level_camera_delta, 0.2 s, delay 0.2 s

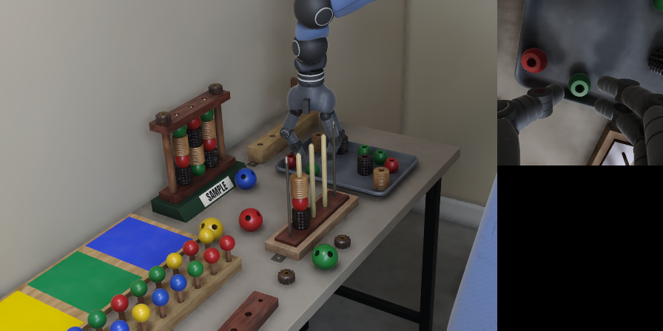R 98 776 1542, -1 100 0, 94 1 -35, 38, tips 0 -31 176, 15 29 178, -15 30 178. Base. Camera 840, -3 46 89, 100 7 0

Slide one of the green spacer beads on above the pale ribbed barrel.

R499503499500500500500t500501500i500499500m500500500 B500500500
